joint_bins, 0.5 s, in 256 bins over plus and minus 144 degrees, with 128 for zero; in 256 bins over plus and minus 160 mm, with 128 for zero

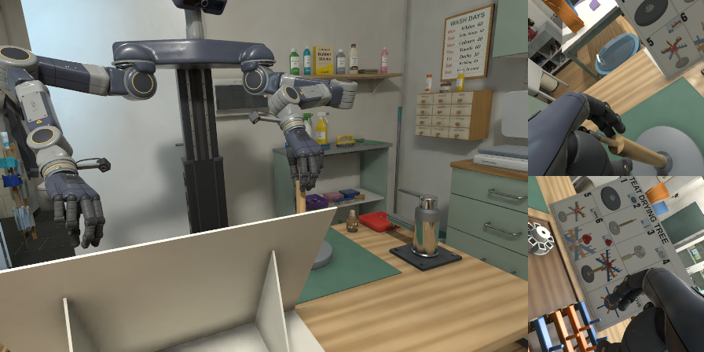R joints 68 95 -128 91 26 1 49, 545 -334 166, 34 -9 -94, 78 59 22, 46, tips 15 17 124, 24 77 125, 6 77 125, -10 40 66, -21 39 60. L joints 48 77 -98 108 41 -72 72, 505 157 200, -1 -1 -100, -100 -6 1, 29, tips 14 -25 125, 24 -69 125, 6 -69 126, -10 -40 66, -21 -39 60. Torso joints 711. Base. Camera 1178 -178 402, -92 32 -23, 34 94 -5

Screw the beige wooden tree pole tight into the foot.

128 128 128 128 128 128 128 122 128 128 128 128 128 128 128 128 128 128 128 128 128 128 128 109 126 134 114 132 96 170 79 128 128 128 128 128 128 128 128 128 128 128 128 128 128 128 128 128 128 128
